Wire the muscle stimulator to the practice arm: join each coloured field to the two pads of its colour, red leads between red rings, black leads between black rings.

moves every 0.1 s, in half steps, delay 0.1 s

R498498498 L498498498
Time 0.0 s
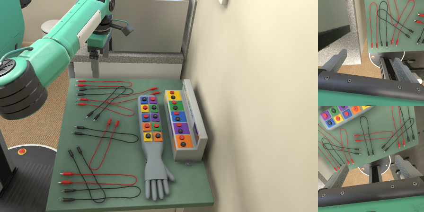C542 R466642450499600500488500401110e438596361 L447649545500600501489501401110e405612626

R496498498
R494500502504502502500
R490502508508506504500
R487504515512510507500e500506498
R481506523516512511500e500506498
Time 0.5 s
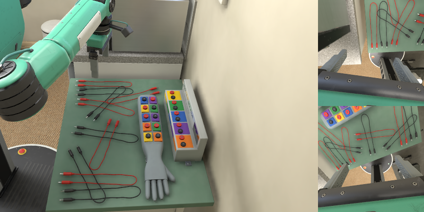C542 R465642451497600503486503401110e438597361 L447649545500600501489501401110e405612626

R477506531521516517500e500510494
R474504537525522521500e500514492
R472500543529528525500e498514490
R468494549533532529500e498516490
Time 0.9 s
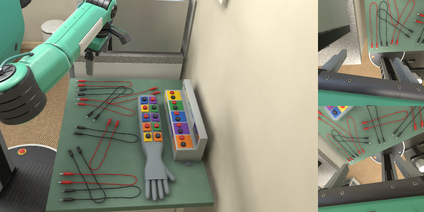C542 R461643457488598517474514404110e437598360 L447649545500600501489501401110e405612626

R468486555535536535500e498518488
R470476559538542540500e495520484
R478468561540548548500e495524484
R487458563540554556500e495526484
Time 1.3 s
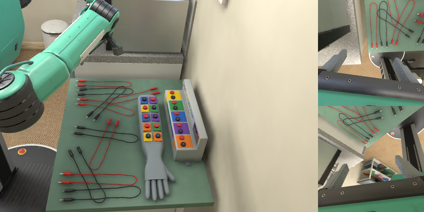C542 R455640471472583549441526424110e436601357 L447649545500600501489501401110e405612626

R498448560541558562500e493524482
R514440553539562570500e493528482
R534434545539566576500e491532478
R555432534540570584500e491532480
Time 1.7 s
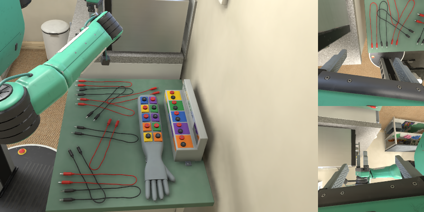C542 R457630483470550581407505463110e435605354 L447649545500600501489501401110e405612626

R577438517538570593500e489532478
R598448500538572599500e489530480
R615466481538574603500e487532479
R628488461538574607500e485532477
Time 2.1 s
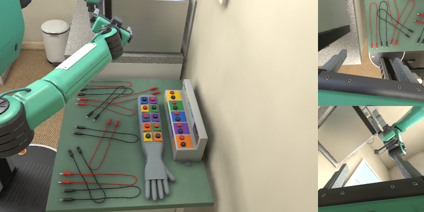C542 R475618486498512599416445505110e433611349 L447649545500600501489501401110e405612626

R636516440539574613500
R637548418539576615500
R626580401539578617500
R607612385537580617500
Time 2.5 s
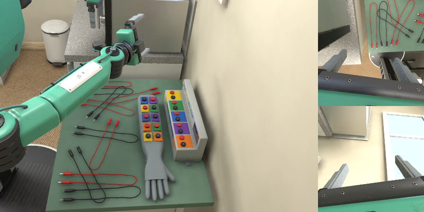C542 R503624473546504589489401510110e430617345 L447649545500600501489501401110e405613626

R581638377535582615500
R549658370533582613500
R513672367529584611500
R483674375520582605500
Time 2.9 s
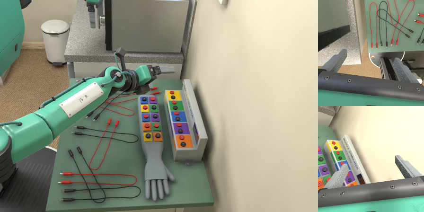C542 R518654447574538556561427470110e425623340 L447649545500600501489501401110e405613626

R460662392510576600500
R442642408502568592500e510502512
R423622423494562588500e517496517
R405602434490556587500e519498519
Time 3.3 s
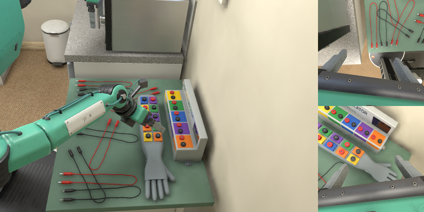C542 R509687425552582524567478429110e424626338 L447649545500600501489501401110e405612626

R392580442487552583500e517502517
R386556451485546579500e517498517
R384534459485540575500e515498515
R389514469485534571500e513500513
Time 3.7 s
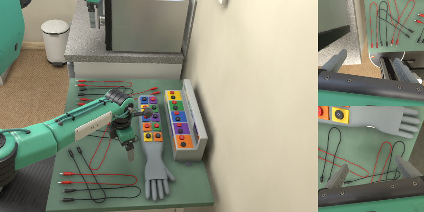C542 R486702414502600504541503409110e426626341 L447649545500600501489501401110e405612626

R397498474485530567500e513500513
R405484480485524563500e517500519
R417474483484520559500
R427466487486516553500
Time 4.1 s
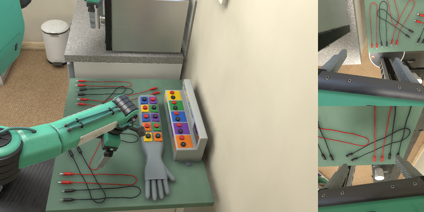C542 R467702409462592499521507402110e428626343 L447649545500600501489501401110e405612626

R439466488488512547500
R450462490490508540500
R460466492491506534500
R468470493493506528500
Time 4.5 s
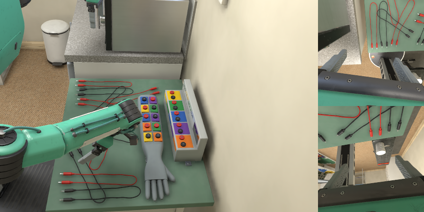C542 R454694406430572496509503400110e429626345 L447649545500600501489501401110e405612626

R476474495495504522500e508494508
R482478495497502518500
R490484496498500512500
R494490498498500506500
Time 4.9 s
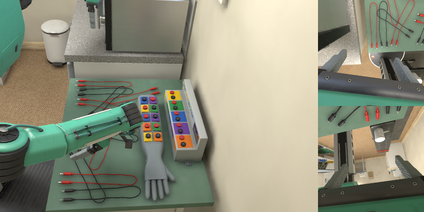C542 R449689406420560496506500400110e430626345 L447649545500600501489501401110e405613626

hold
hold
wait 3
R496498498
hold
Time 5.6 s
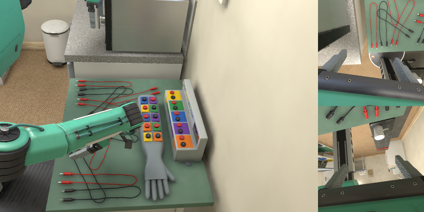C542 R449688406419558495506500400110e430626346 L447649545500600501489501401110e405613626

hold
hold
R500528500500500500460e511498514 L480478501
R502558500500500500460e515506519 L462456504
R502582498500500498460e517526523 L450440506
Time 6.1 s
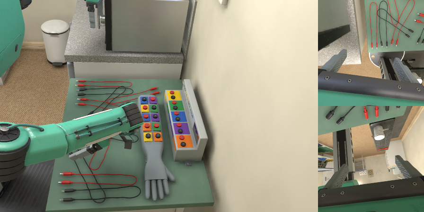C542 R449690405419558495506500400104e431626346 L446648545500600501489501401110e405613626

R500590498500502498460e513546521 L446438506
R496592498502500498460e509550520 L448438504
R490592498e507552520 L454448504
R488576498e505542516 L472468503
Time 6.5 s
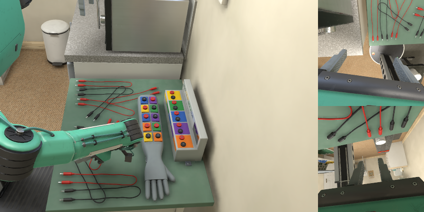C542 R449706406419559496505500400033e433633350 L437637546501600501489501401110e401610627

R488556498e502532512
R492530498e500520506
Re502506504
hold
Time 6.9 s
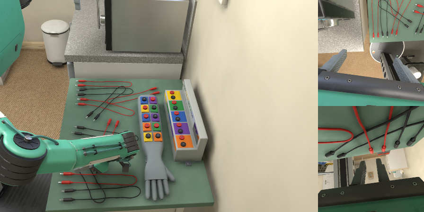C542 R447721405419559496506500400025e434640352 L432632547500600501489501401110e400610628

hold
R498498498500502500500
hold
L496498496
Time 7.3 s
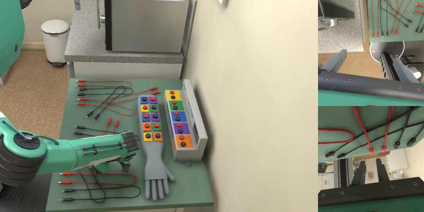C542 R447721405419559496505500400025e434639352 L432632547500600501489501401110e400610628

L494496496
hold
hold
hold
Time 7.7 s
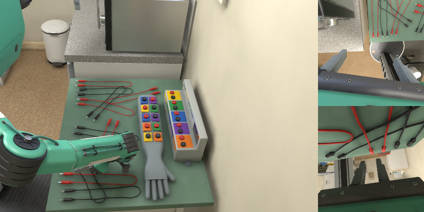C542 R447721405419559496505500400025e434640352 L432631547500600501489501401110e400610628

R480508497
R464518495
R458528494
R462530494
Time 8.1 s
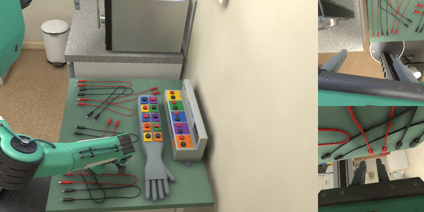C542 R443724405419559496505500400025e432640351 L432631547500600501489501401110e400610628

R474532495
R484530497
R492520498
hold
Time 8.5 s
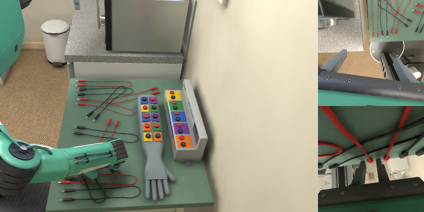C542 R438730404419559496505500400025e430644349 L432631547500600501489501401110e400610628

hold
R498500500500498500475
hold
hold
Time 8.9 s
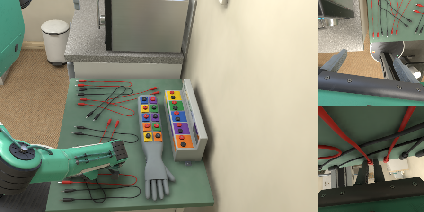C542 R438730404419559495506500400011e430645350 L432631547500600501489501401110e400610627

hold
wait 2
R502464502502500490500e497470486
R510430506501500478500e491442470
R535412513503500468500e491430470
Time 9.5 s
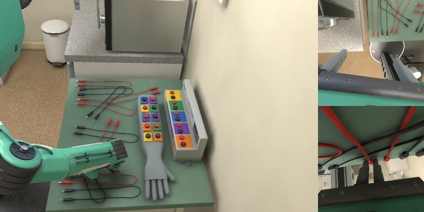C542 R438728404420560495506500400011e430643349 L432632547500600501489501401110e400610628

R559418522503500466500e502440490
R583432529503500464500e514450509
R595448534502498462500e521456521
R600458536502498460500e521464523
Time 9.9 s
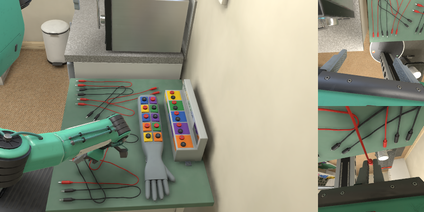C542 R450712408437578496506500400011e430629345 L432631547500600501489501401110e400610628

R600460536502498458500e521466525
R598460536504500458500e519472523
R598460536504500460500e517472523
R597462534504498460500e519478527
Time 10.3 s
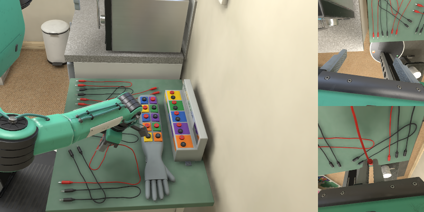C542 R471704416463593497507500400011e434622350 L432631547500600501489501401110e400610628

R597464534502498460500e519480529
R598468536504498460500e519480531
R598472536504500458500 L498498498
R598480536504500458500
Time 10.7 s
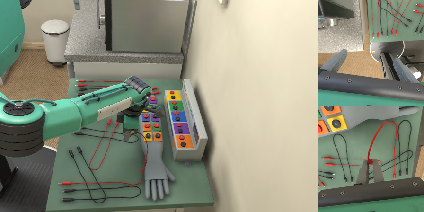C542 R492697424490599499509500400011e438617356 L432632547500600501489501401110e400610627

R600484536504500458500
R598492536504498460500e519504535
R597494534504498460500e522508539
R599498534504498460500e522510543
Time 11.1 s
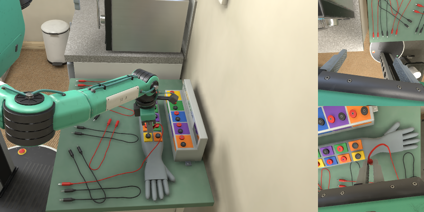C542 R513693431519598502509500400011e442616363 L432631547500600501489501401110e400610627

R597502534504500458500
R595512534504500458500
R587524530504498460500
R559542520503498470500
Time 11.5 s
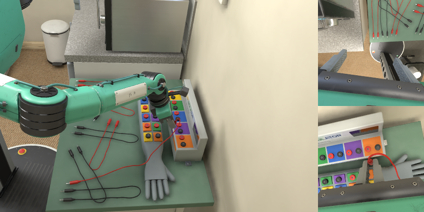C542 R534694439546589505510500401011e446620371 L432631547500600501489501401110e400610627

R526550509503500482500
R506536502502500492500
R498514498
R496500498500500498500e502496506
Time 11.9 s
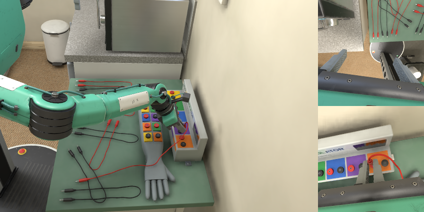C542 R543702442558581507511500401011e447627376 L432632547500600501489501401110e400610627

R496500498
hold
hold
hold
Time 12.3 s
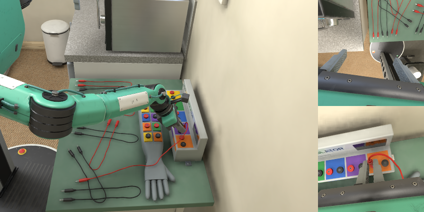C542 R543703442559580507511500401011e448627376 L432632547500600501489501401110e400610627

R496508496500500502500
R494516494498500504500
R496518494
R498512496
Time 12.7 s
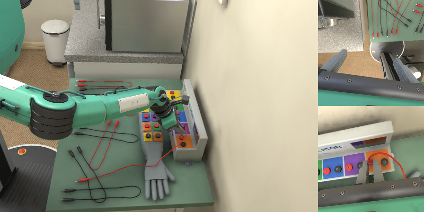C542 R542705442558581506511500401011e448628376 L432632547500600501489501401110e400610627

R498512498
R496512498
R496508498
hold
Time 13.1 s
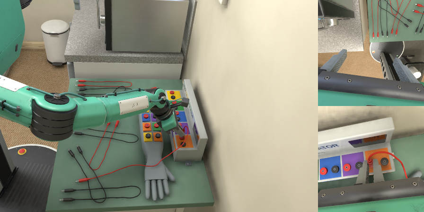C542 R542707442558581506511499401011e448629377 L432631547500600501489501401110e400610627

hold
R498514498
R498524498
R496528498
R496528496
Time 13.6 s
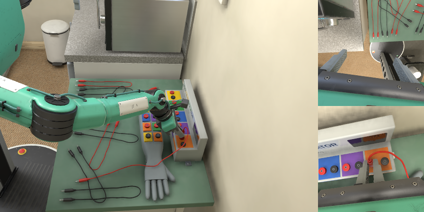C542 R542709442559581506511499401011e448631377 L432631547500600501489501401110e400610627

R496530496
R496522496
R496510496
R496498496
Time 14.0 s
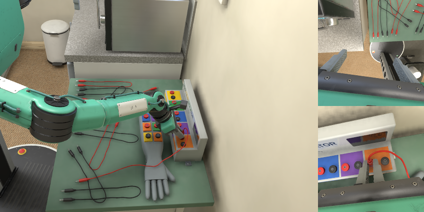C542 R542710442560580506511499401011e448632377 L432631547500600501489501401110e400610627

R496496498
hold
hold
hold
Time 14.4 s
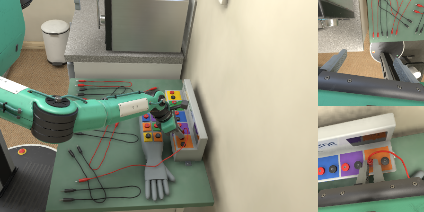C542 R542710442558581506511499401011e448631377 L432632547500600501489501401110e400610627

R496496498500500500514
hold
R498496496
hold
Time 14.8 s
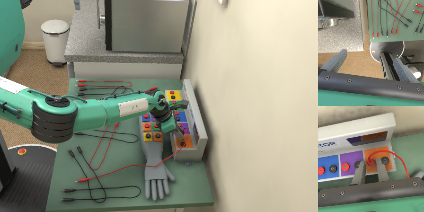C542 R542710442558581506511499401025e448631377 L432631547500600501489501401110e400610627

R496494498
R486472499500502502500e502478498
R474448495500506506500
R460434494499514516500
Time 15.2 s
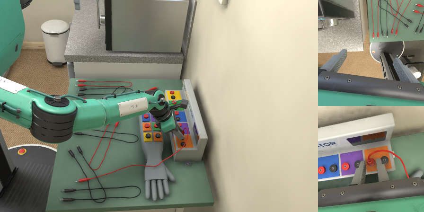C542 R541708441558582506511499401025e448630376 L432632547500600501489501401110e400610627

R448436492499520528500
R438442491499522532500
R431454487499522534500e496460494
R425466485501524534500
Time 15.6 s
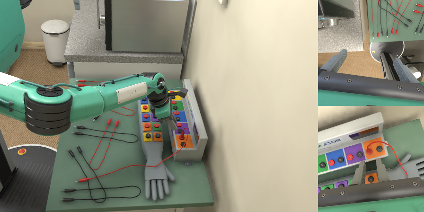C542 R532695440544590499498500400025e447620374 L432631547500600501489501401110e400610627

R419476483503524534500
R415488483505524532500
R415494481507524532500
R417500481507524534500e487502473
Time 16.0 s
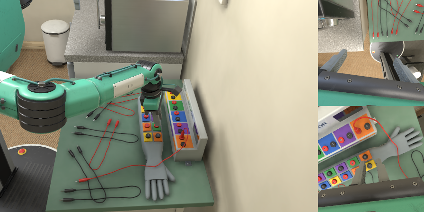C542 R516690437522597495481500402025e445616369 L432632547500600501489501401110e400610627

R417504481509524534500e487504473
R415508483511524532500
R415512483511524532500
R417514481513524531500
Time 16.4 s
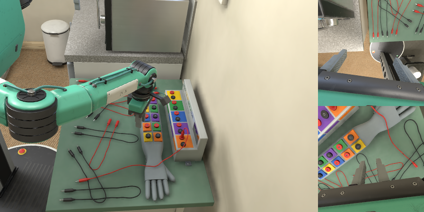C542 R499691434499600500465500406025e442616362 L432632547500600501489501401110e400610627

R419518481515524529500
R419522483517524529500e472528455
R419524483517524529500
R421526483517524527500
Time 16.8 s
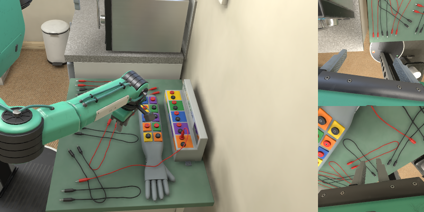C542 R482694431479597512449500414025e436622353 L432631547500600501489501401110e400610627

R421528483519524527500
R423530485521524525500
R425534485523522525500
R427538487523522523500e448540454
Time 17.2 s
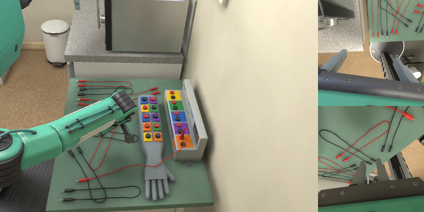C542 R468700428466590527436500423025e427630342 L432632547500600501489501401110e400610628

R432546491523524523500
R442554496525524521500
R452562500525522519500
R470560501523520517500
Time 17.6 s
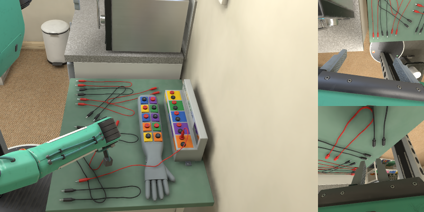C542 R453710426459576550423500436025e415639333 L432631547500600501489501401110e400610627

R484550505519516513500
R494528504
hold
R498498500500500500500
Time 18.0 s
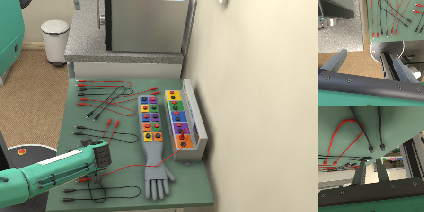C542 R448720427458564564416500445025e410648331 L432631547500600501489501401110e400610627

R498498500
R496502502
R485518517
R471534531
